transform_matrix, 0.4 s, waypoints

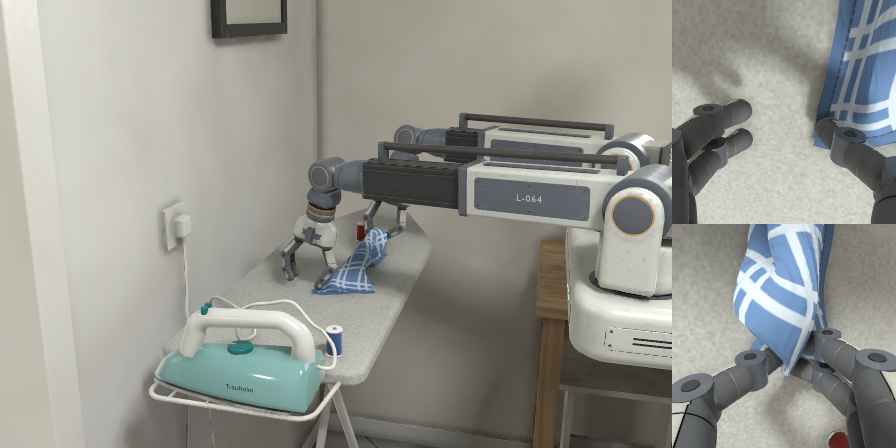R 574 -279 937, 26 18 -95, 96 -1 27, 0, tips 0 -7 143, 12 10 146, -12 9 146. L 683 -53 905, 24 -9 -97, -96 11 -25, 45, tips 0 32 146, 12 -30 146, -12 -30 146. Camera 209 1355 1451, 27 -92 -28, -96 -28 0
right matrix: -0.044 0.964 0.262 0.574 0.983 -0.006 0.184 -0.279 0.179 0.266 -0.947 0.937; gripper: 0.000; thumb: 0.000 -0.007 0.143; index: 0.012 0.010 0.146; middle: -0.012 0.009 0.146
left matrix: -0.134 -0.960 0.244 0.683 -0.989 0.114 -0.095 -0.053 0.063 -0.254 -0.965 0.905; gripper: 0.045; thumb: 0.000 0.032 0.146; index: 0.012 -0.030 0.146; middle: -0.012 -0.030 0.146

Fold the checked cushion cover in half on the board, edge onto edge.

right matrix: -0.007 0.989 0.146 0.584 0.999 0.001 0.042 -0.266 0.042 0.147 -0.988 0.985; thumb: 0.000 0.002 0.138; index: 0.012 0.000 0.142; middle: -0.012 0.000 0.142
left matrix: -0.138 -0.959 0.247 0.683 -0.968 0.079 -0.237 -0.049 0.207 -0.272 -0.940 0.903; gripper: 0.048; thumb: 0.000 0.035 0.146; index: 0.012 -0.029 0.147
